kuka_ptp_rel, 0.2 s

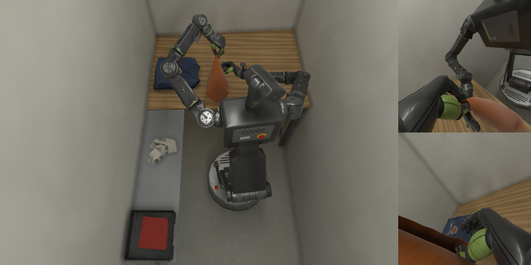R joints 66 33 -84 113 3 -35 148, 497 84 260, 10 95 -31, 99 -11 1, 30, tips 15 24 124, 21 70 125, 4 70 126, -12 70 122, -27 72 110. L joints 113 32 -85 75 139 -95 -61, 442 102 448, 0 1 -100, 43 90 1, 0, tips 17 -41 125, 23 -51 126, 7 -49 126, -12 -47 121, -28 -49 110. Torso joints 445. Base. Camera -580 245 1489, 46 1 -89, -10 -99 -7

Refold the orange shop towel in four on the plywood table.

R: PTP_REL {A1 -1.51, A2 0.10, A3 0.48, A4 -0.72, A5 -1.27, A6 1.14, A7 0.20}
R: GRIP(30.2)
